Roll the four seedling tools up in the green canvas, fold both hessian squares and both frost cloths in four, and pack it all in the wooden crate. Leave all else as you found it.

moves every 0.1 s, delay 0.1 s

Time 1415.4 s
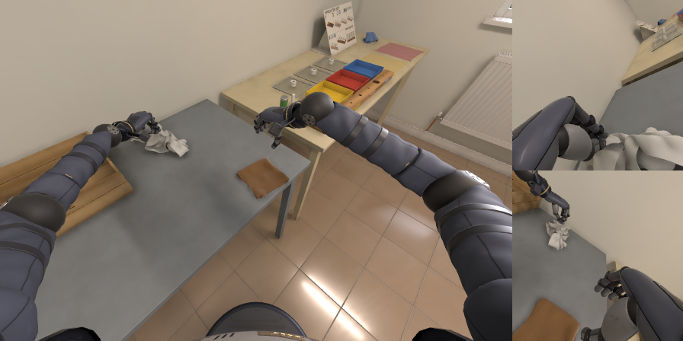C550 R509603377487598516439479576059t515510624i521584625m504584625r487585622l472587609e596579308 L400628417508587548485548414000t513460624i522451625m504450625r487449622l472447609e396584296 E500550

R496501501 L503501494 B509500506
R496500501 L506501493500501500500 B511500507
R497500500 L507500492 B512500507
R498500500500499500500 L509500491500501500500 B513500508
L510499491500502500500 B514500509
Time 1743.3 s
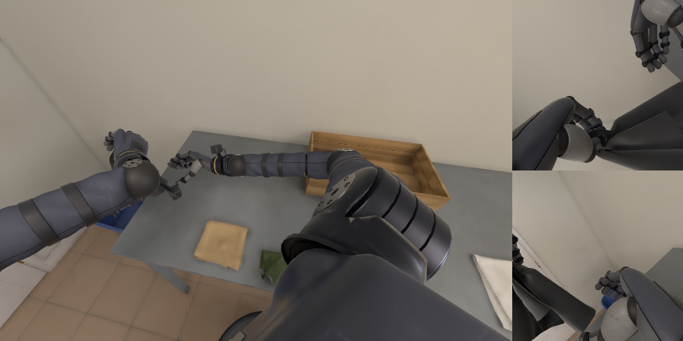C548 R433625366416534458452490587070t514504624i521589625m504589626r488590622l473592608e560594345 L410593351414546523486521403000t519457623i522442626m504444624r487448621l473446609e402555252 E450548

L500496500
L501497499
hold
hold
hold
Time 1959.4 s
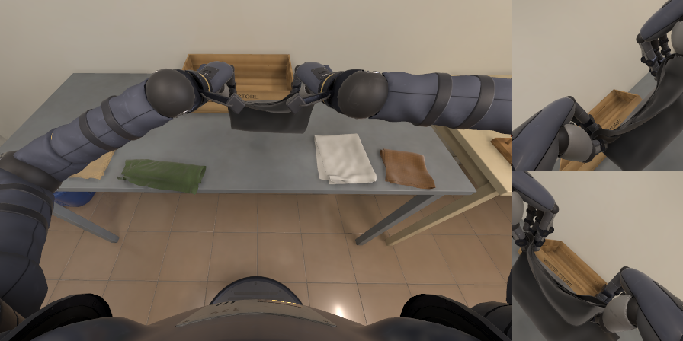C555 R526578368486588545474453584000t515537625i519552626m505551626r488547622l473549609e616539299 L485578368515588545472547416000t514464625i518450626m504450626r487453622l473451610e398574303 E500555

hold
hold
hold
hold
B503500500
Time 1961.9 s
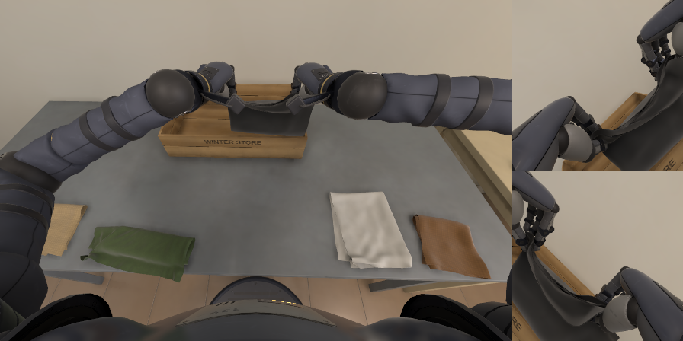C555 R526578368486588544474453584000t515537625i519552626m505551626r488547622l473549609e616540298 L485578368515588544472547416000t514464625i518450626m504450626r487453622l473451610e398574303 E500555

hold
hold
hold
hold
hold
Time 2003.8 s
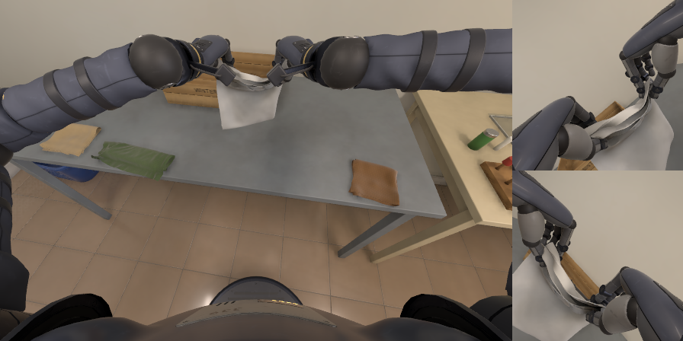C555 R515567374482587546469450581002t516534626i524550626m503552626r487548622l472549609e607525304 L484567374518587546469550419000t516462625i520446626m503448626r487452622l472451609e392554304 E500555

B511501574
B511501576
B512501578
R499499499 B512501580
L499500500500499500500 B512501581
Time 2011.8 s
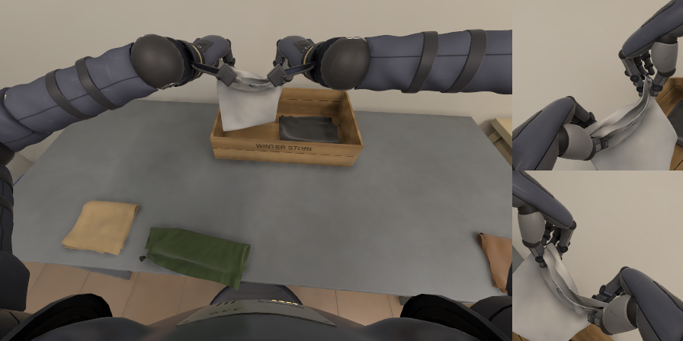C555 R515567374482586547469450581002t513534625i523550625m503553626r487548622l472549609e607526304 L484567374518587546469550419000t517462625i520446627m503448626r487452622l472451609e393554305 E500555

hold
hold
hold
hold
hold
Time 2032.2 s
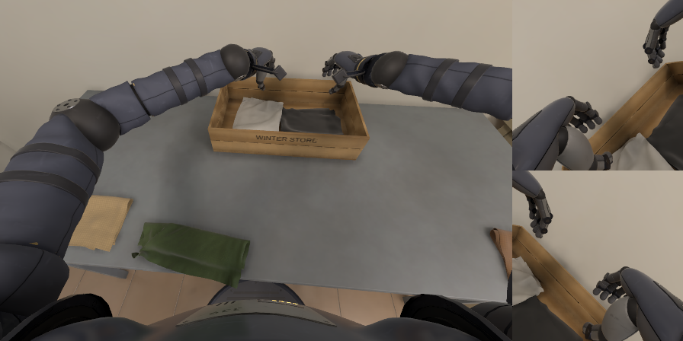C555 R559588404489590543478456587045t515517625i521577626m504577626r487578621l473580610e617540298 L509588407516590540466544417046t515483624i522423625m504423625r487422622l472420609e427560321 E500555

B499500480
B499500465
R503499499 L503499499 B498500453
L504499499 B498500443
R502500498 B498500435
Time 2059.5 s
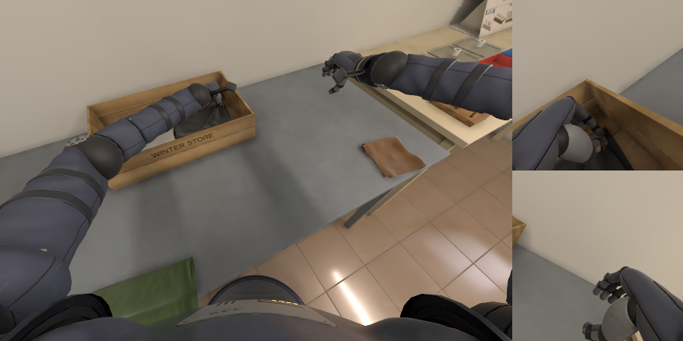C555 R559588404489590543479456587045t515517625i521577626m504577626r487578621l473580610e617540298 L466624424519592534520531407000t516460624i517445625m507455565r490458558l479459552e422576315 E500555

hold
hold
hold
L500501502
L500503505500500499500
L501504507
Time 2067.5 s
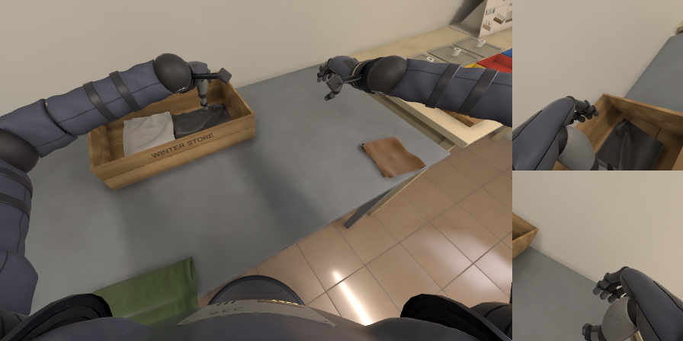C555 R552587392489591541477458588048t515515625i521578626m504578626r487579621l473581610e620541295 L463591390501595532499532405086t515503625i521404626m504401625r488399622l472400605e395560306 E500555

R478496464497499500500r500501500e503493495 L508493465501510500500t500495500i500504500m500505500r500505500l500507503e483494486
R478496463497498500500m500502500r500502500l500501500e502493496 L508492465501510499500i500504500m500508500r500507500l500505502
R477496463497498499500i500501500e500495499 L508492465500510499500t500496500i500504500m500505500l500503501
R478495464497499499500t501499500i500501500l500501500e497496502 L507492466500509500500t500495500i500504500m500505500r500505500l500507501
R480496467497499499500e498495502 L507493469500508500500i500504500m500505500r500505500
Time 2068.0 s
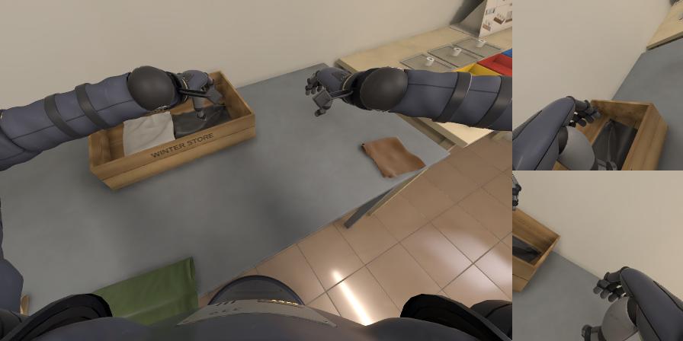C555 R539584370490593536475463589052t515513625i521580626m504581626r487582621l472583610e622538293 L468586369508594533480534408070t515496624i521411626m504411625r488410622l472409608e385557296 E500555

R482497471t500499500i500501500l500501500e497494503 L506494472500508500500t500496500i500504500m500505500r500505500l500505501
R485498477498499500500t500499500e496496504 L505495478500507500500t500496500i500504500m500505500r500505500l500502500
R490498484 L504497485500504500500t500496500i500504500
R495499492 L502499493500502500500t500496500i500502500m500501500
L501500498t500498500i500502500m500501500
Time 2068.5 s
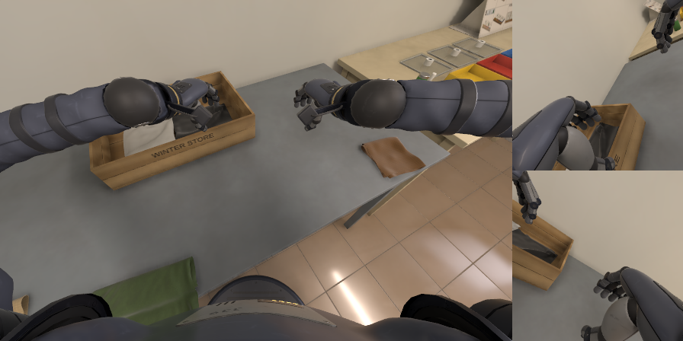C555 R531583357490594533473465590054t515512625i521581626m504581626r487582621l472584610e620536294 L471583357511594533470535411058t515490624i521417626m504417625r488416622l472416609e382556293 E500555

Lt500496500i500502500m500502500
Lt500501500i500501500m500501500
Lt500501500
B500500503
B499500508
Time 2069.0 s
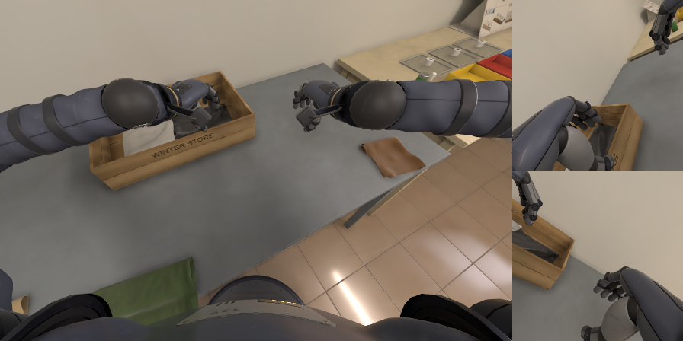C555 R531583356490594533473466590054t515512625i521581626m504581626r487582621l472584610e620536294 L471583357511594533469535411054t515488624i521419626m504419625r488417622l472416609e381556293 E500555

B498500515
B497500521
L498500499 B497500527
R499500500 B496500533
R499500500 B495500538
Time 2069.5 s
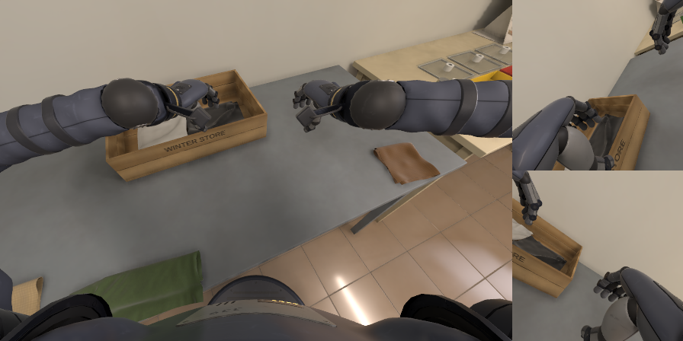C555 R531583356490594533473466590054t515512625i521581626m504581626r487582621l472584610e620536294 L471583356511594533469535411054t515488624i521419626m504419625r488417622l472416609e381556292 E500555

B495500543
R499499499500499499500 B494500548
B493500553
R499500500500500500500 B493500557
L499499499 B493500562
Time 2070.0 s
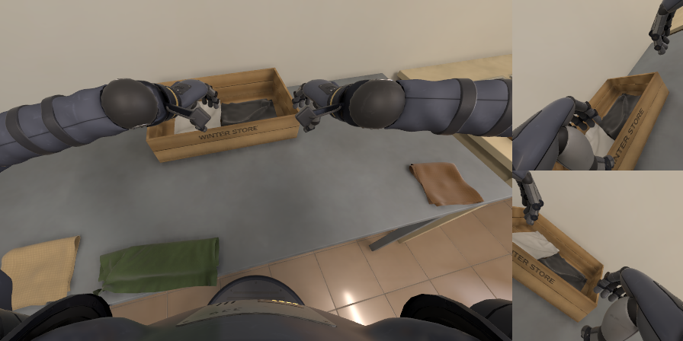C555 R531583356490594533472466590054t515512625i521581626m504581626r487582621l472584610e620536295 L471583356511594533469535411054t515488624i521419626m504419625r488417622l472416609e381556292 E500555

B492499566
B491499569
B491499572
B491499575
L500500500 B490499577
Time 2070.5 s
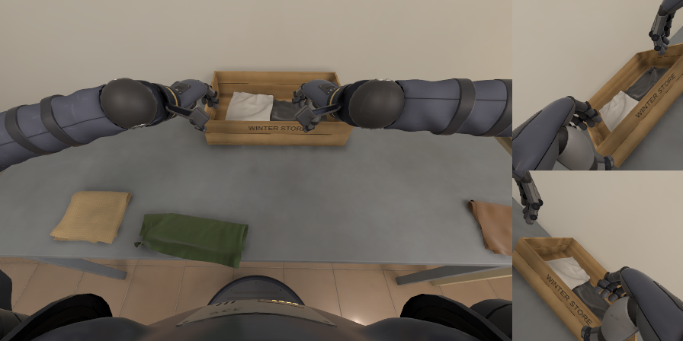C555 R531583357490594533472466590054t515512625i521581626m504581626r487582621l472584610e620536295 L470583356511594533469535411054t515488624i521419626m504419625r488417622l472416609e381556292 E500555

B490499579
B490499581
B490499582
B489499583
B489499583
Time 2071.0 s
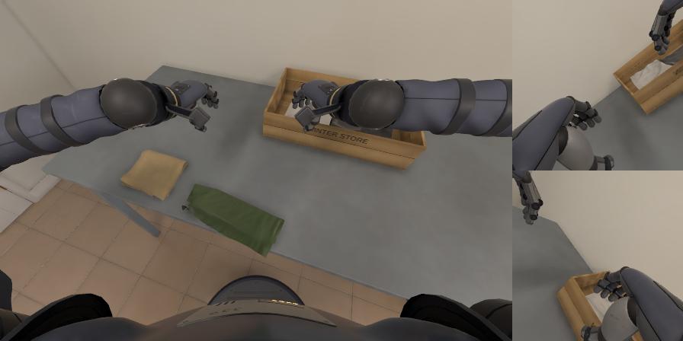C555 R531583356490594532472466590054t515512625i521581626m504581626r487582621l472584610e622536291 L470583356511594533469535411054t515488624i521419626m504419625r488417622l472416609e383556296 E500555

B490499583
B490499582
R500500500 L500500500 B490499581
B490499580
B490499578
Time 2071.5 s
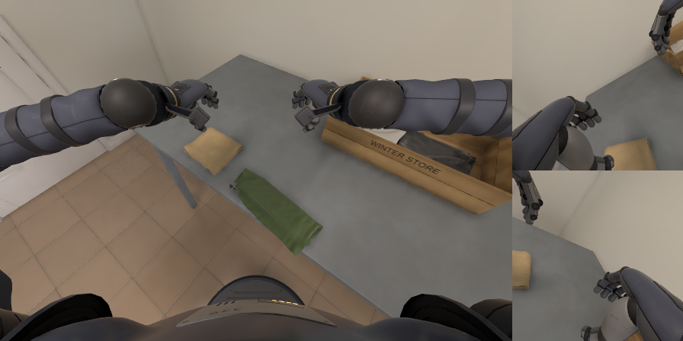C555 R531583356490594532472466590054t515512625i521581626m504581626r487582621l472584610e622536291 L470583356511594533469535411054t515488624i521419626m504419625r488417622l472416609e383556296 E500555

B491499576
B491499573
B491499570
B492499566
B493499562
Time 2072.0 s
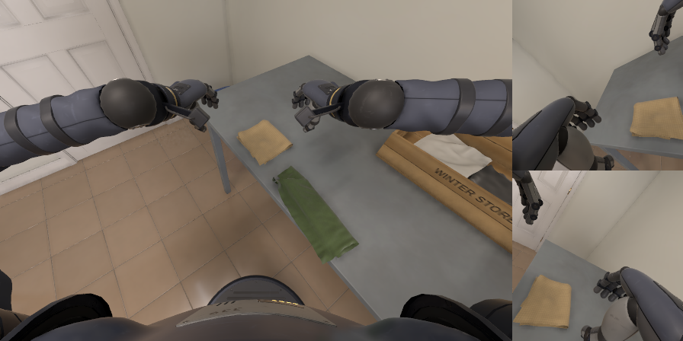C555 R531583356490594532472466590054t515512625i521581626m504581626r487582621l472584610e621536292 L470583356512594533469535411054t515488624i521419626m504419625r488417622l472416609e383556295 E500555

B493499558
R501500500 B493499554
L501500500 B494499550
B495499544
B495499539
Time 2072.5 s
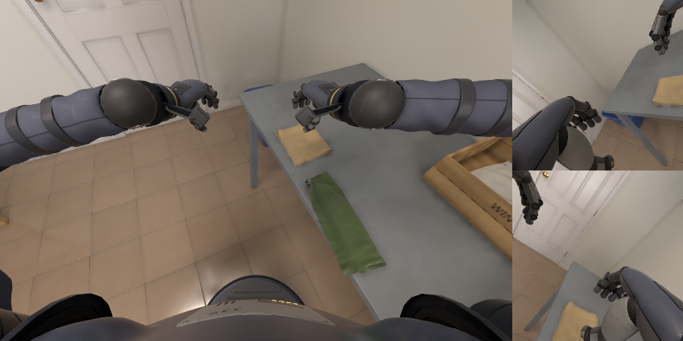C555 R531583356490594533472466590054t515512625i521581626m504581626r487582621l472584610e620536295 L471583357512594533469535411054t515488624i521419626m504419625r488417622l472416609e381556292 E500555

B496499534
B497499528
R501500500 L501500500 B497499522
B498499517
R502500499 L502499500 B499500511
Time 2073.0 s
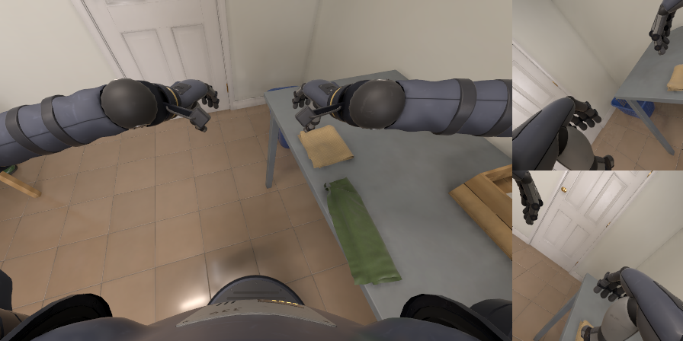C555 R531583356490594533472466590054t515512625i521581626m504581626r487582621l472584610e620536295 L471583357512594533469535411054t515488624i521419626m504419625r488417622l472416609e381556292 E500555

hold
B497500501
L500500500 B490500499
B481500496
B473500492
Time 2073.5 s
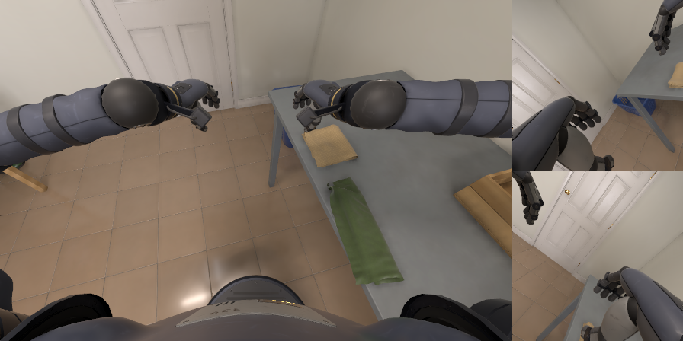C555 R531584356490594532472466590054t515512625i521581626m504581626r487582621l472584610e620536294 L471584356511594532469534411054t515488624i521419626m504419625r488417622l472416609e381556293 E500555

B465500488
B457500487
B451501486
B446501485
B441501486
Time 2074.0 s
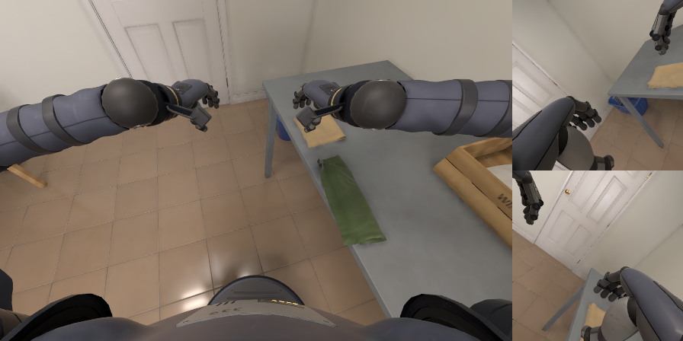C555 R531583356490594532472466590054t515512625i521581626m504581626r487582621l472584610e620536294 L471583356511594532469534411054t515488624i521419626m504419625r488417622l472416609e381556292 E500555

B436501487
B434501485
B432502485
B431502485
R500500500 B432501488
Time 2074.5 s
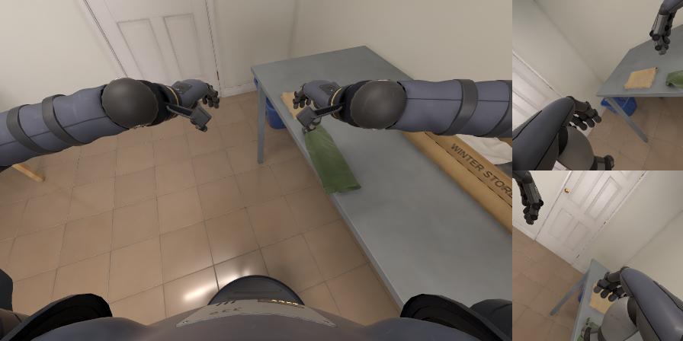C555 R531583356490594533472466590054t515512625i521581626m504581626r487582621l472584610e620536294 L471583357511594533469535411054t515488624i521419626m504419625r488417622l472416609e381556292 E500555

B434501489
B436501487
B440501488
B445501490
B450501491
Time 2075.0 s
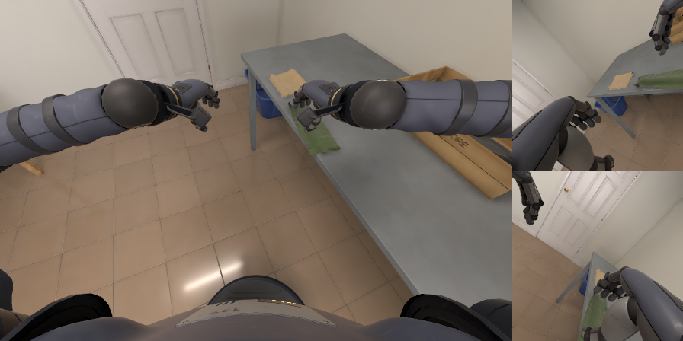C555 R531583356490594533472466590054t515512625i521581626m504581626r487582621l472584610e620536295 L471583357511594533469535411054t515488624i521419626m504419625r488417622l472416609e381556293 E500555

B457501493
B464501495
B471501497
B479501498
B488501499
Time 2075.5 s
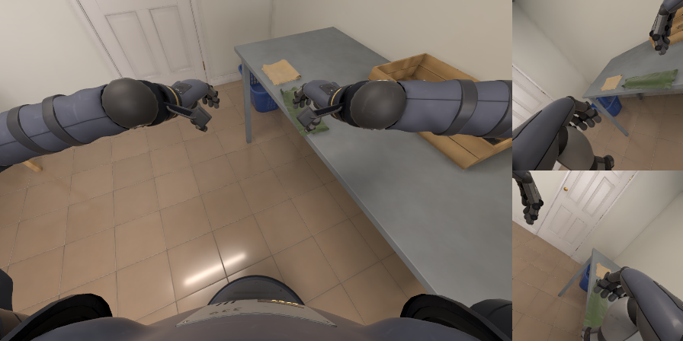C555 R531583356490594533472466590054t515512625i521581626m504581626r487582621l472584610e620536295 L471583357511594533469535411054t515488624i521419626m504419625r488417622l472416609e381556293 E500555

hold
B500501496
B500501488
B500501480
B499501473
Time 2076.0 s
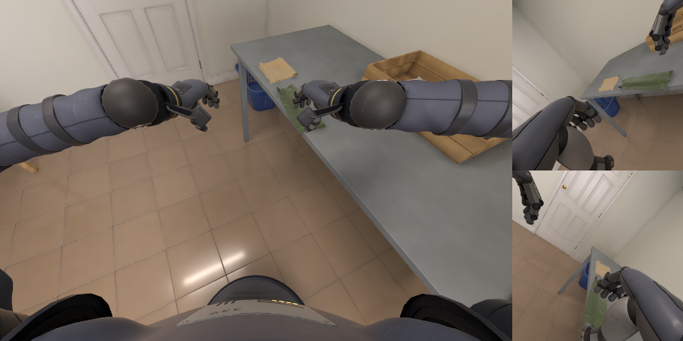C555 R531583356490594532472466590054t515512625i521581626m504581626r487582621l472584610e620536294 L471583356512594533469535411054t515488624i521419626m504419625r488417622l472416609e381556292 E500555

B498501466
R501500500 L501500500 B498501460
B498501455
L501500500 B498501448
B498501443
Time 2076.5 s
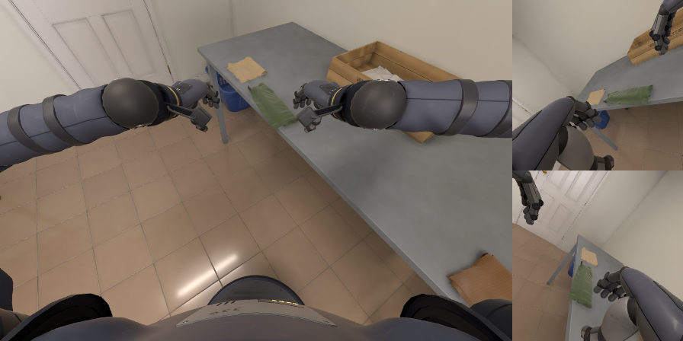C555 R531583356490594533472466590054t515512625i521581626m504581626r487582621l472584610e620536294 L471583357512594533469535411054t515488624i521419626m504419625r488417622l472416609e382556293 E500555

R501500499500501500500 B498501438
B497501434
B497501429
B497501426
R501499500 L501500500 B497501424
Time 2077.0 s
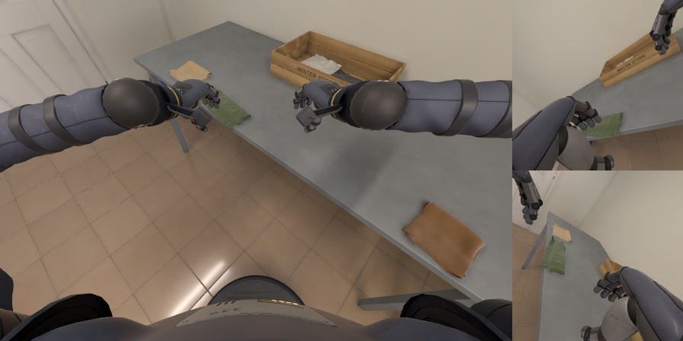C555 R531583356490594533473466590054t515512625i521581626m504581626r487582621l472584610e618536298 L471583357511594533469535411054t515488624i521419626m504419625r488417622l472416609e380556289 E500555

B497501422
B497501420
R500500499 B497501419
L500499499 B497501418
B497501419
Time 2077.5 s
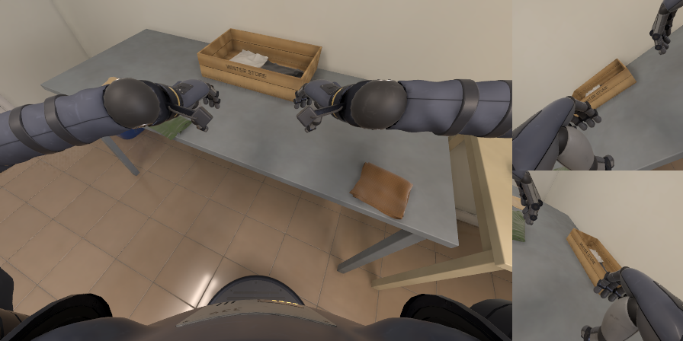C555 R532583356490594533473466590054t515512625i521581626m504581626r487582621l472584610e620536294 L471583357511594533469534411054t515488624i521419626m504419625r488417622l472416609e382556293 E500555

B497501420
B497501422
B497501424
B497501427
B497501430
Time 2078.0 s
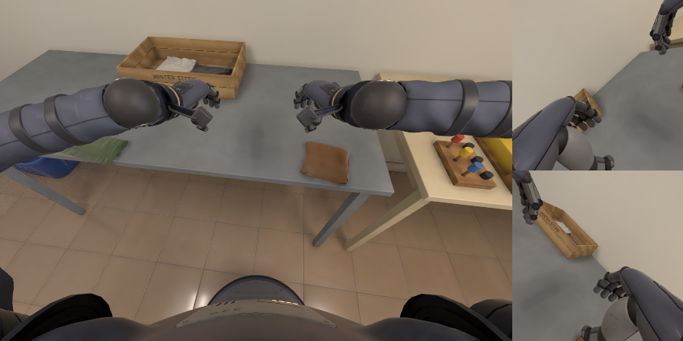C555 R532583356490594533473466590054t515512625i521581626m504581626r487582621l472584610e620536294 L471583357511594533469534411054t515488624i521419626m504419625r488417622l472416609e382556293 E500555

B498501434
B498501439
L499500500 B498501443
R499500500 B499501449
B499501455
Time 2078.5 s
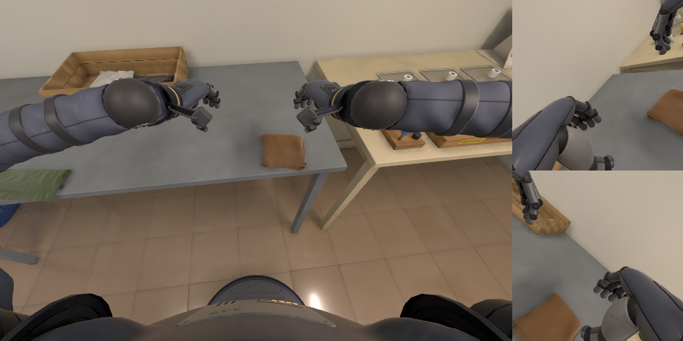C555 R532583356490594533473466590054t515512625i521581626m504581626r487582621l472584610e619536296 L471583357511594533469535411054t515488624i521419626m504419625r488417622l472416609e380556291 E500555

B499501461
L499500500 B499501468
R499499500 B499501475
B500501482
R498500500500499500500 L498500499 B500501489
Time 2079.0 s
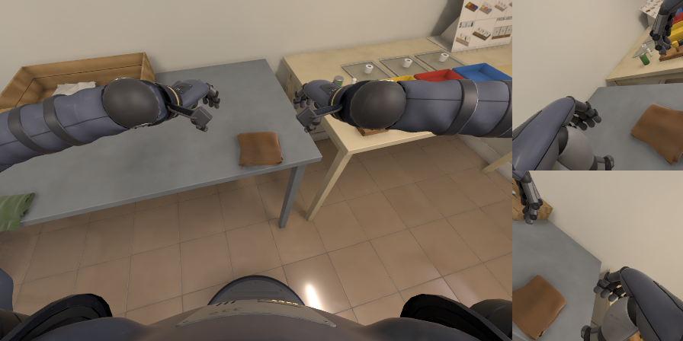C555 R531583356490594533473466590054t515512625i521581626m504581626r487582621l472584610e619536295 L471583357511594533469535411054t515488624i521419626m504419625r488417622l472416609e381556292 E500555

hold
R500500500500500500500 L500500500
hold
hold
R503503500 L508508503498500501500 B500500500
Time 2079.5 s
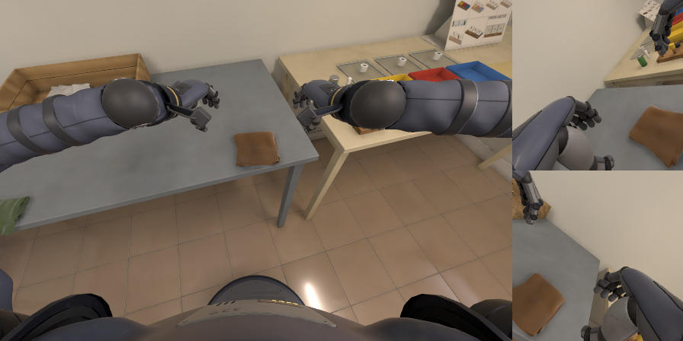C555 R531583356490594533473466590054t515512625i521581626m504581626r487582621l472584610e620536294 L471583357511594533469535411054t515488624i521419626m504419625r488417622l472416609e381556293 E500555

R506506500500499500500 L518518507495499502500
R510509500500498500500 L527528511492498502500
R514511499500498500500 L532533514491498503500
R514513498500498500500 L534535515490498504500
R514513497501498500500 L533537514490498503500e540511526
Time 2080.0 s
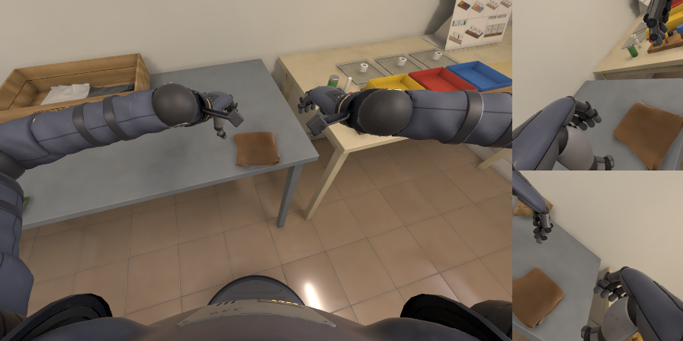C555 R537588356489594532470466589054t515512625i521581626m504581626r487582621l472584610e624540289 L485599362506598518471519406054t515488624i521419626m504419625r488417622l472416609e397562307 E500555

R514513495501498500500 L531536512491498503500e537510521
R514514494501497501500 L527535511491498503500e535511517
R514514493501497501500 L522533509491499503500
R513515493501497501500 L517530508492499502500
R512515492502497501500 L511527506493499502500
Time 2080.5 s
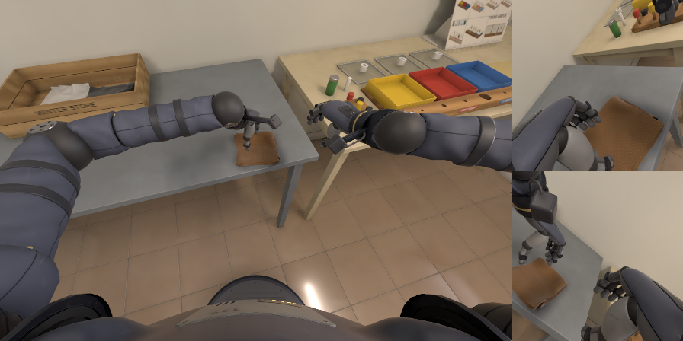C555 R544596353486593534466464587054t515512625i521581626m504581626r487582621l472584610e631545280 L499618368500600500473500404054t515488624i521419626m504419625r488417622l472416609e415568315 E500555

R511515490503498501500 L505525503493500502500
R511514488503498501500 L503521501494500501500
R511513488504497502500 L502517501496500501500
R509511490504497502500 L500514501498500501500
R507509492503498501500 L499511500
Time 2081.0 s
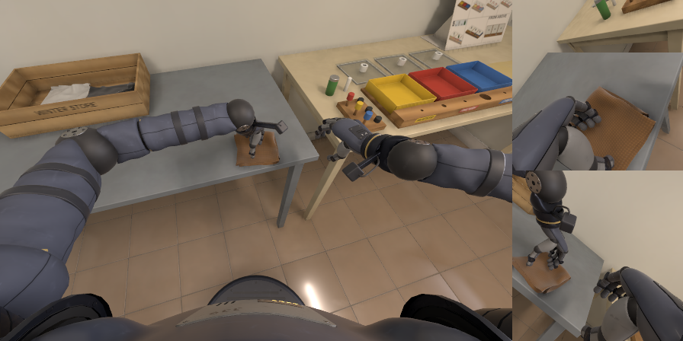C555 R550603348482591539463458583054t515512625i521581626m504581626r487582621l472584610e635550271 L501629368497599490473490404054t515488624i521419626m504419625r488417622l472416609e421572316 E500555

R504507494502499501500 L500507500
R503506495502499501500 L500504499
R503506494502499501500 L501502495500498500500
R503507493501499501500 L503501490500497500500i500499500e500499500
R502507494501499501500 L505501485500495500500m499499500e501500500
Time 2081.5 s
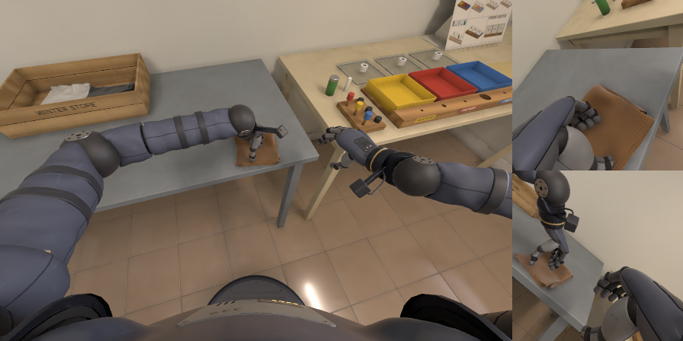C555 R552607344480588542462453580054t515512625i521581626m504581626r487582621l472584610e637553264 L501631366498600490475490404055t515488624i521418625m504418625r488417622l472416609e421574316 E500555

R501508494502498501500 L505501482499494500500e503503500
R501508494 L506501480499494500500e503504500
R501507495501499501500 L505501480499494500500m500501500
R499507496502498501500 L504501483499495500500
R498508496502498501500 L504501487500496500500
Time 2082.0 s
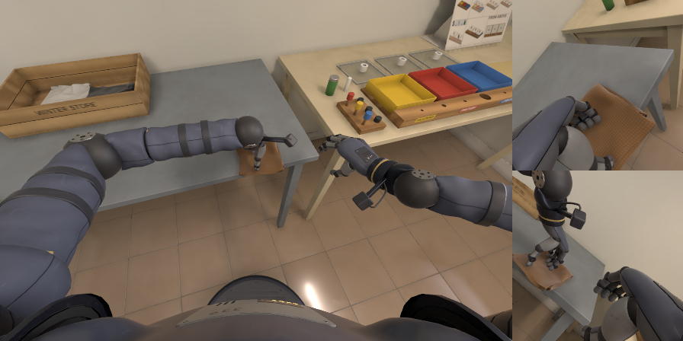C555 R552611341477587544460450577054t515512625i521581626m504581626r487582621l472584610e638554261 L504631357499599490486490401056t515488624i521418625m504417625r488417622l472416609e422575316 E500555

R497509497502498501500 L502497493
R496510498503498502500 L501492497
R495510498504498502500 L500487500500500500500
R493510497503497502500 L500486499502500500500
R491510497503497502500 L498491497504500500500
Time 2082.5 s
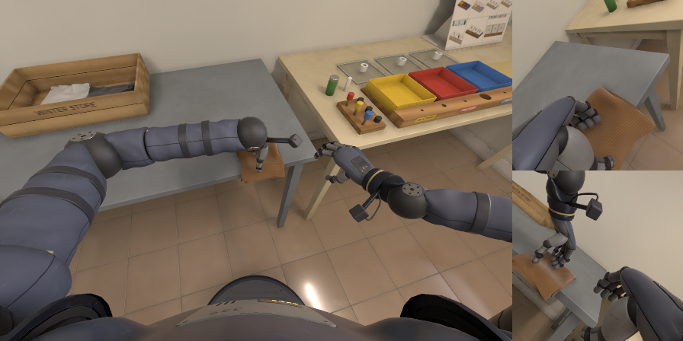C555 R550616340472583548458444572054t515512625i521581626m504581626r487582621l472584610e637558262 L505626354499600492488492401055t515488624i521418625m504418625r488417622l472416609e422574316 E500555

R489510498503498502500e496508510 L497497494506500499500
R487510498503498501500e495507513 L495500488509500499500
R485509499503498501500 L493501483513501498500
R485509499502498502500 L492502480516501498500
R484508499502498502500 L492502478517501498500i500501500r500501500e487510491
